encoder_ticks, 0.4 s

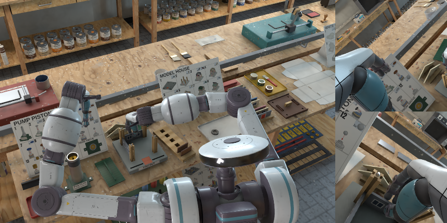R joints 137 0 -101 91 62 -69 82, 723 318 89, 7 1 -100, 95 31 7, 9, tips 21 43 153, 34 72 155, 9 73 155. L joints 102 79 -33 104 80 -91 20, 661 541 304, 0 0 -100, -100 0 0, 119, tips 22 14 152, 30 -130 154, 6 -130 154. Torso joints 335. Camera -663 388 1449, 74 -14 -66, -16 -99 3
3604,2047,895,3082,2750,1265,2981,9,21,43,153,34,72,155,9,73,155,3205,2941,1678,3227,2961,1008,2271,119,22,14,152,30,-130,154,6,-130,154,335

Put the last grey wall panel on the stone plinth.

3629,2054,912,3081,2781,1255,2960,8,21,44,153,34,71,155,9,72,155,3203,2942,1677,3228,2961,1010,2271,119,22,14,152,30,-130,154,6,-130,154,336
